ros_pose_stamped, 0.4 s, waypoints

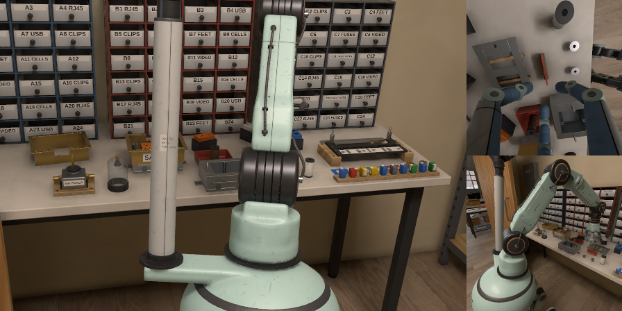R 495 -47 104, 0 1 -100, -90 43 1, 43, tips 0 -29 146, 25 15 146, -26 15 146. Base. Camera -1046 99 740, 91 -2 -41, 0 -100 6
pose: {position: {x: 0.4952, y: -0.0469, z: 0.1038}, orientation: {x: -0.532, y: 0.847, z: 0.006, w: 0.003}}
gripper: {position: 0.0429}
thumb: {thumb_x: 0.0000, thumb_y: -0.0292, thumb_z: 0.1461}
index: {index_x: 0.0255, index_y: 0.0147, index_z: 0.1464}
middle: {middle_x: -0.0256, middle_y: 0.0150, middle_z: 0.1462}
base: {forward: 0.0000, left: 0.0000, turn_left: 0.000}

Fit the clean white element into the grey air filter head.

pose: {position: {x: 0.4755, y: -0.1735, z: 0.0901}, orientation: {x: -0.422, y: 0.906, z: 0.004, w: -0.001}}
gripper: {position: 0.0434}
index: {index_x: 0.0261, index_y: 0.0155, index_z: 0.1465}
middle: {middle_x: -0.0257, middle_y: 0.0151, middle_z: 0.1461}
base: {forward: -0.0001, left: -0.0001, turn_left: 0.000}
